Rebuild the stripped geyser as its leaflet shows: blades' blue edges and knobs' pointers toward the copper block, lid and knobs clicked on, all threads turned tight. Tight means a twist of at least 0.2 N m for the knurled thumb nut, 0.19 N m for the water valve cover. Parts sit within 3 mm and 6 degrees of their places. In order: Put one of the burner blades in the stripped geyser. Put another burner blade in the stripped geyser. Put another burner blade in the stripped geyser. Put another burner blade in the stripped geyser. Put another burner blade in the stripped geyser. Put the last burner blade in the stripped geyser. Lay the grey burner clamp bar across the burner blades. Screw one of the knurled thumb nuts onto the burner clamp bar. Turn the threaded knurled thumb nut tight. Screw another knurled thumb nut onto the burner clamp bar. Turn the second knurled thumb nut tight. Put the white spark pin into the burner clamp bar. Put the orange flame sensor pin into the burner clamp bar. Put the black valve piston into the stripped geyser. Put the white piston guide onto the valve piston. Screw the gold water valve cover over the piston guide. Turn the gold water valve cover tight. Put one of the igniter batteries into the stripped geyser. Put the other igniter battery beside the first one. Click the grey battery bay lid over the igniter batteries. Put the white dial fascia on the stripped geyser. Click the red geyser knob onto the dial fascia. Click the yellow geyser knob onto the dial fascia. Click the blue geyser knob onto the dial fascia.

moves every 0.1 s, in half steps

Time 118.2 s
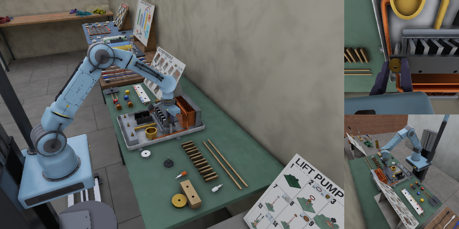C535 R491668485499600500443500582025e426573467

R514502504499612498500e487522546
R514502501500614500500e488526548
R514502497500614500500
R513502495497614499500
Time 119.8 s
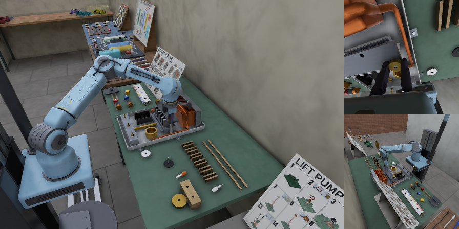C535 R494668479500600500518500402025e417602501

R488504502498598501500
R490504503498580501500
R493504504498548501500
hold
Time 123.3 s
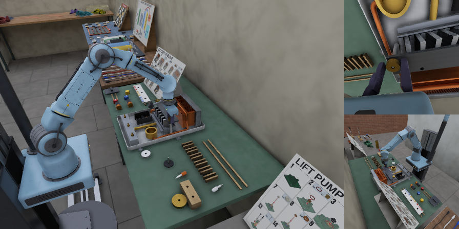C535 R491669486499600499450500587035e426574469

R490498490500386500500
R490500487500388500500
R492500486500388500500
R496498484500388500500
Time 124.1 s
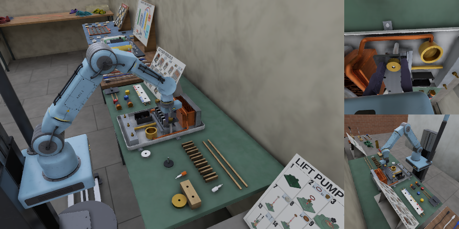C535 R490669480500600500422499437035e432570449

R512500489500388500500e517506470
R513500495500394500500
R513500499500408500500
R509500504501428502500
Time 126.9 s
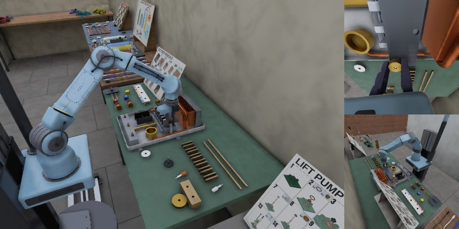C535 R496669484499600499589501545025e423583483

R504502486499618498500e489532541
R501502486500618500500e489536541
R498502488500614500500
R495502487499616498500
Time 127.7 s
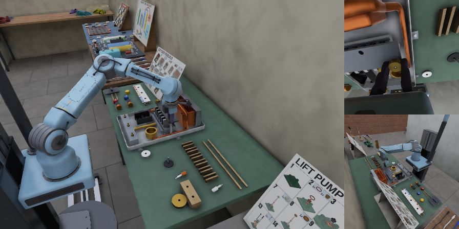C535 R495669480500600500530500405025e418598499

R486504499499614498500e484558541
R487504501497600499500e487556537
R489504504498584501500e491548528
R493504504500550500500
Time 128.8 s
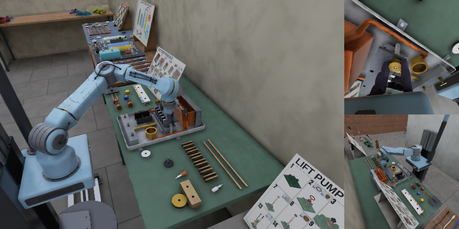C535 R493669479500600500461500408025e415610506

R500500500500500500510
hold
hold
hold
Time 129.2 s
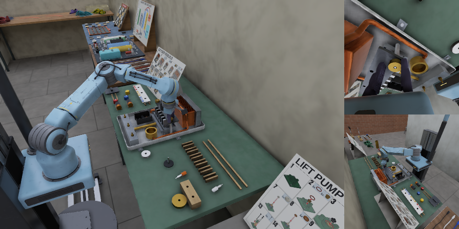C535 R493669479500600500461500408035e416610506

R501500502500498500500
R502502499500474500500
R504502495500442500500
R509502495500414500500
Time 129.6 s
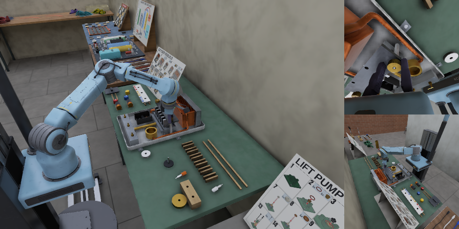C535 R493669479500600499489499401035e416607505

R513500499501394502500
R515498503501388502500
R513498506500388500500
R510498510500388500500
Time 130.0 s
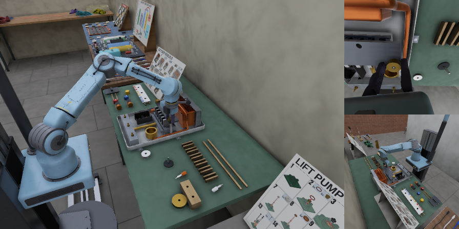C535 R496669480500600499568500426035e419596496

R510500513500388500500
R508500514500386500500e513468467
R504498516500388500500e512472468
R500500516501386502500e511470466
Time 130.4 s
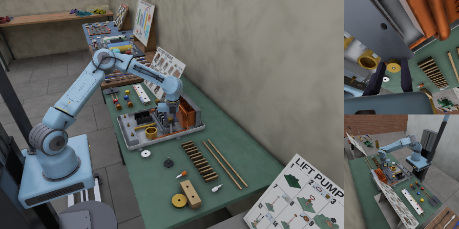C535 R498669483500600499600500503035e422588489

R497500515501386502500
R495498515500386500500
R492498514500388500500
R488500511500388500500
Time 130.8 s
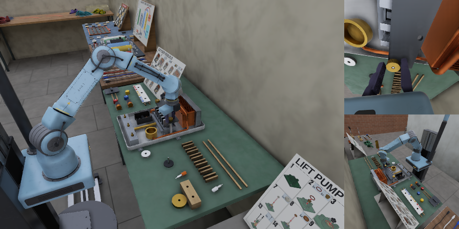C535 R496669486500600499562501578035e424582481

R486500508500388500500
R484498504500386500500
R484500500500386500500
R485500497500390500500
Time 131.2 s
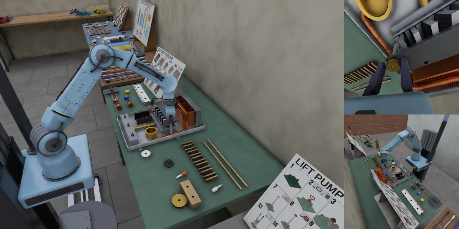C535 R493669487500600499481501598035e425576472

R485500495500388500500e507482464
R486500492500388500500e507484464
R489500488500388500500e509486460
R491498484500386500500
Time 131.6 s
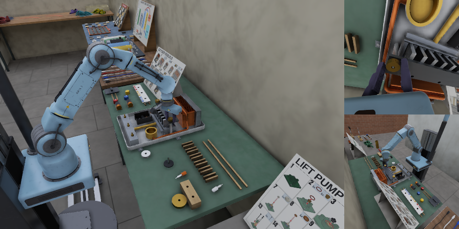C535 R490669485500600499413500549035e427572463

R496498484500386500500
R498500485500388500500
R501500486500390500500
R504500484500388500500
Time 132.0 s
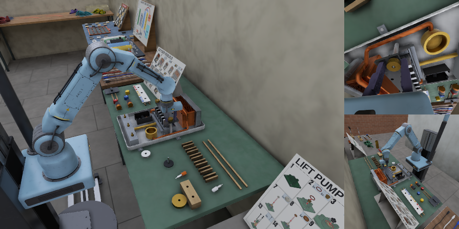C535 R490669481500600499406500466035e430570454

R507500484501386502500
R511500487501388502500
R513500490500388500500
R512500498500398500500e518508476
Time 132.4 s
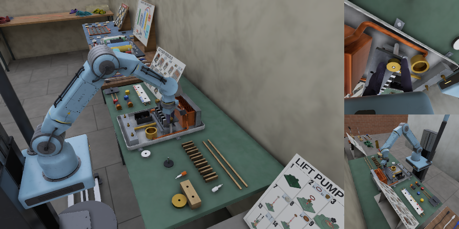C535 R492669479500600499463499407035e435571444

R511500503500416500500
R507500505501446502500
hold
R502500503502496499500
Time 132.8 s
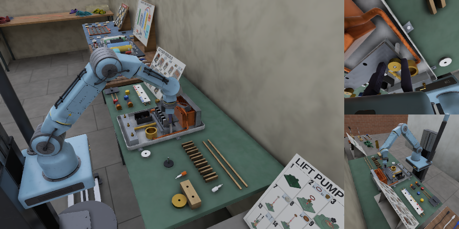C535 R493669479499600499496499400035e438573442

hold
R501500502500502500500
hold
R499500503500504500465
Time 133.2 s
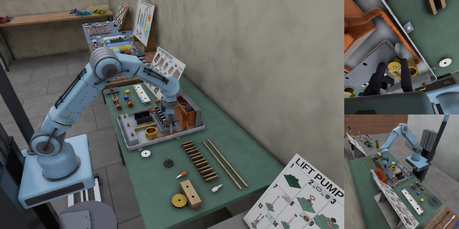C535 R493669479500600499496499400035e438573442

R498500504500528500500
R493500504500562500500
R491500508500590500500
R489500509500606500500
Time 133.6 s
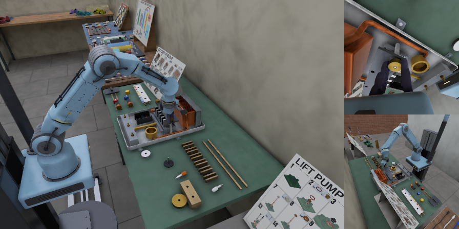C535 R492669480499600499448499414026e436572445

R491500512500614500500
R494502513499616498500
R496502514499618498500
R499502514500616500500e479502549
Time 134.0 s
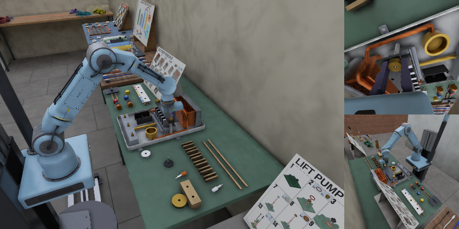C535 R490669481500600499404499473026e432571453

R502502515500614500500
R504502516500614500500
R508502514500616500500
R510502513498614501500
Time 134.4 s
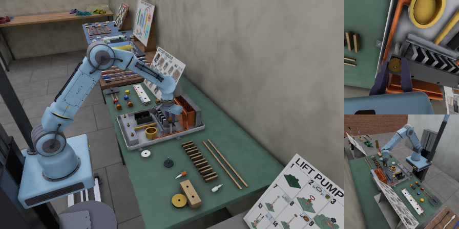C535 R491669484499600500423500563026e428572462

R512502509498616501500
R514502508499618498500
R514502504499616498500
R514502501499616498500e487524546
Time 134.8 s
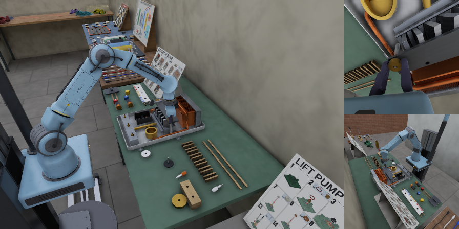C535 R493669486499600500498500600026e426575471

R515502498499618498500e488528548
R513502495499616498500e489528545
R512502493499616498500
R508504491498618501500
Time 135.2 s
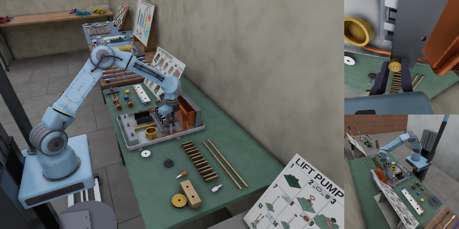C535 R496669485500600500575500566026e423581480

R507504489498616501500
R504504486498618501500
R500502488499614498500
R498504488499616498500
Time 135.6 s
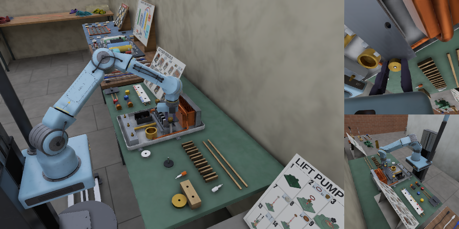C535 R497669482500600500599500486026e421587488

R495504487500616500500e486542545
R491504489498618501500
R489504493497616499500
R487504494499614498500
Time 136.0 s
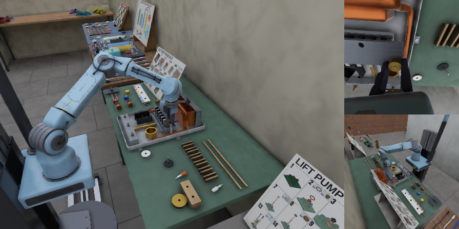C535 R495669480499600500553500415026e419596497

R486504496499614498500
R486504499498614501500
R488504502498606501500
R489504504499590498500
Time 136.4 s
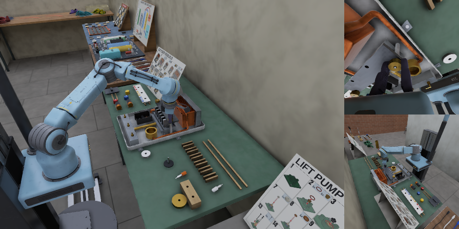C535 R493669479499600500477500403026e417605503

R493504504499556498500e490536522
R498504504499524498500e496526514
hold
hold
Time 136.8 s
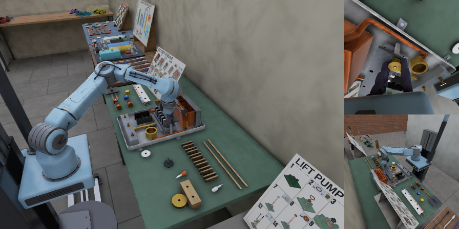C535 R492669480500600500461500408025e415610506

R498504504498516501500
R496504505498532501500
R496504505500542500500
R496504505500548500500
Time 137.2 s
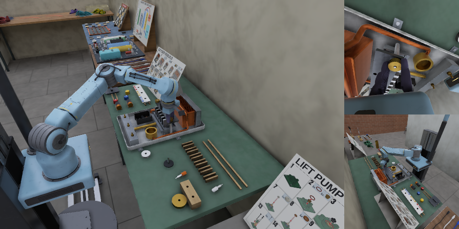C535 R492669480500600500442499419025e415613508

R498504504500546500500e501540513
R499504505500540500500e502550515
R500504504500524500500
hold
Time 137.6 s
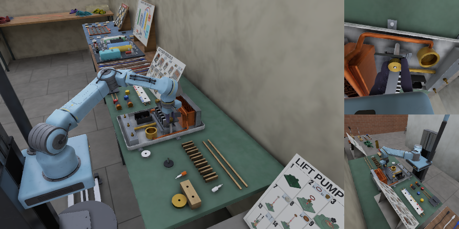C535 R491669480499600500426499432026e415620510

hold
R500500500500500500500
hold
hold
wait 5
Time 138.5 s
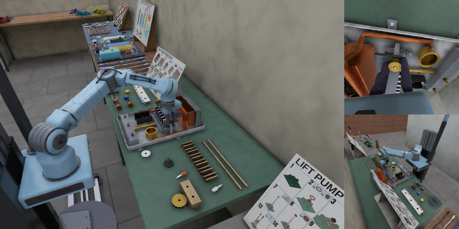C535 R491669480499600500427499432026e415620510

R500500500500500500510
hold
hold
hold
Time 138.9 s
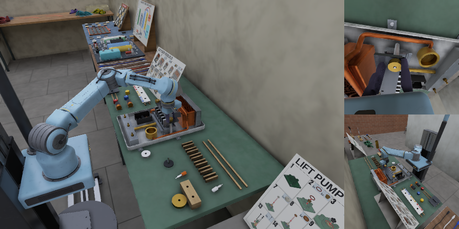C535 R491669480499600500427499432036e415619510

R500496500
R500480496499504498500e500500500
R503464482501498497500e505500497
R522470446505478493500
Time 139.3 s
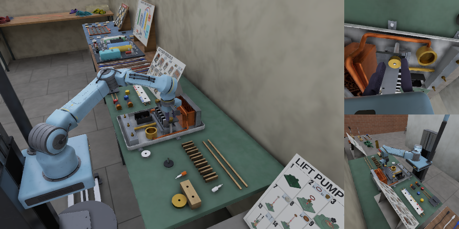C535 R491665479500600500427500432036e415619510

R543484406508460486497
R555496383508452482500
R556506381507450480500
R558512380506448478500
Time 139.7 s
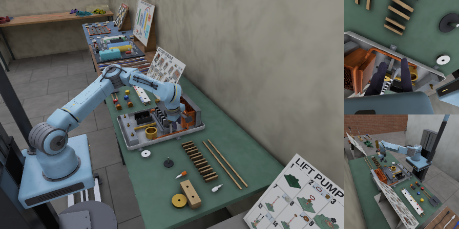C535 R502663456511599508454512412033e428611498

R557514378505448476500e574470416
R557518378504450475500e575480409
R556520381501450474497e573484401
R556524381499450473500e569488394
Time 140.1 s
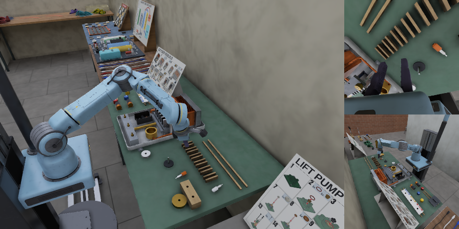C535 R513667432523596516489519402033e445605477

R555528383498452471496e566498389
R557532382498452471500e563510381
R555534383495452471500e557518378
R551534388493456472500e547524381
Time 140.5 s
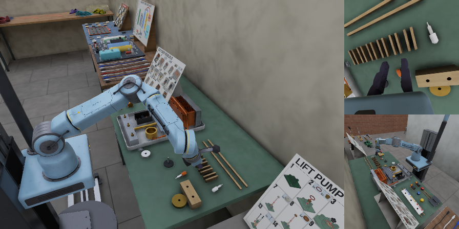C535 R526674403536590526533513407028e459607451

R548530402494462473500e538528389
R538524421494470478500e526528409
R528522445495478482500
R518520476497488490500
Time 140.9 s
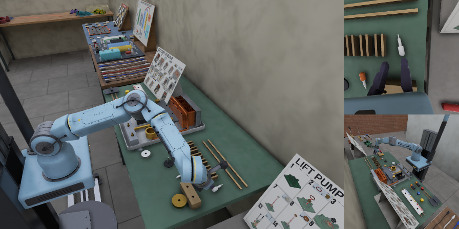C535 R535680385544584531556502417028e465613431

R513518495500494496500
R508512502
hold
R499502503
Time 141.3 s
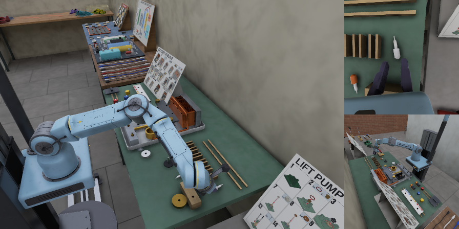C535 R537682384545583532558500418028e466615429

hold
R501500502
hold
hold
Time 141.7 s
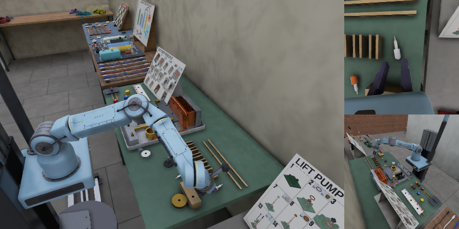C535 R537682384545583532558500418028e466615429

R500502500
R505508501498502501500
R510516506498504501500
R513526511
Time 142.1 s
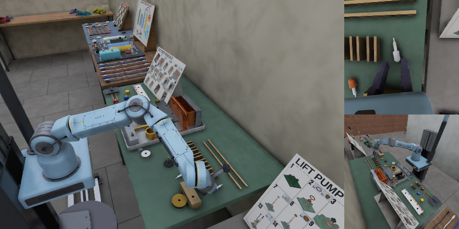C535 R538685385545584531556500417028e466617430

R514530513500502500500
R514528513
R509520511500502500472
R502510508
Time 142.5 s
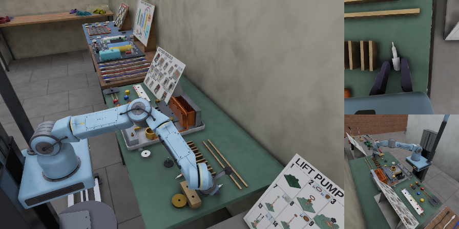C535 R540690388545584530555500417021e467621431

R499502505
hold
hold
R499482503498498501500
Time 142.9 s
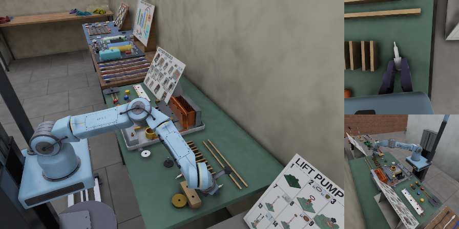C535 R540690388545584530555500417013e467621432

R495460512496498500500e493478520
R483446547483492498500e480460569
R470448584468484495500e462450616
R462452607459478496500e444454645
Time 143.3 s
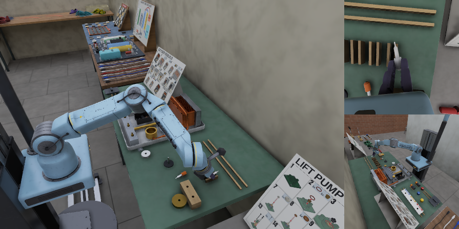C535 R536679401545587520562485423013e462613446

R455458615453476499500e432468651
R454462618452476500500e423480648
R454464618454476501500e415494638
R455464620454476503500e409506630
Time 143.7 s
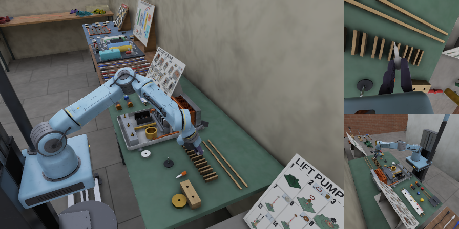C535 R526670426543590497575463445013e446608477

R454466618453476506500e404516619
R453468619453476506500e403526608
R454468621454476508500e401534598
R454470621453476511500e407542583
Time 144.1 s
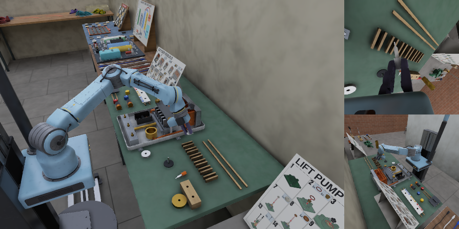C535 R516663452541588474585453475013e425612501

R455470622452476513500e413546570
R453472623452476513500
R454474621453478515500
R454476621454478517500
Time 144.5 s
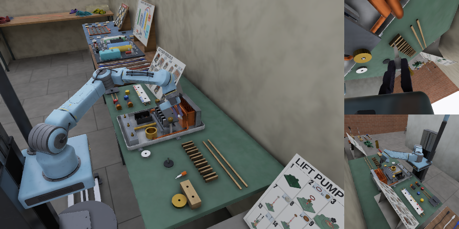C535 R506657479538579451591460506013e408621514

R453476623454480520500
R452478622455480521500e469532518
R453478619456482523500e485530511
R454480614457484522500
